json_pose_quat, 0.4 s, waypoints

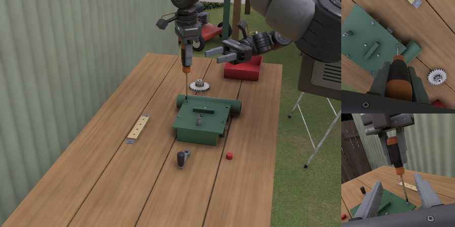R 500 -125 192, 40 92 0, 92 -40 0, 54. L 545 -24 207, -2 -2 -100, 73 -68 0, 29. Base. Camera -101 1060 721, 48 -73 -49, -84 -54 -1
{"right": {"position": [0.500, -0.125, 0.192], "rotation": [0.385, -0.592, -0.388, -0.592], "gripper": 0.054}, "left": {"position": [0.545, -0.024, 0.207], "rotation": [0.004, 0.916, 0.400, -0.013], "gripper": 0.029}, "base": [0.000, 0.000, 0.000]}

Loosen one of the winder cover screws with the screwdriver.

{"right": {"position": [0.500, -0.125, 0.191], "rotation": [0.382, -0.593, -0.386, -0.595]}, "left": {"rotation": [-0.003, 0.999, -0.046, -0.014], "gripper": 0.000}}
